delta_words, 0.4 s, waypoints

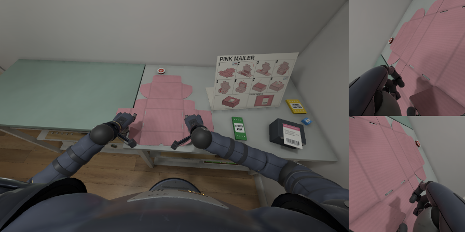R 93 603 303, 25 95 17, -33 -8 94, 27, tips 18 19 106, 16 79 107, 6 44 74, -10 40 66, -21 39 59. L -228 602 314, -17 97 18, -39 10 -91, 26, tips 20 -19 106, 16 -78 108, 6 -44 74, -10 -40 66, -21 -39 59. Base. Head 4 58. Camera 1459, 0 85 53, 100 0 0

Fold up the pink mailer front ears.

R right 9 near 2 tipnear 2 ccw 4 tipleft 3 open 2t514496499i500501500m500500500r500500499l500500500 L left 10 down 1 near 1 tipnear 1 cw 4 tipleft 1 open 5t512506500i500500500m500500500r500500499l500500499 B500500500 E499499
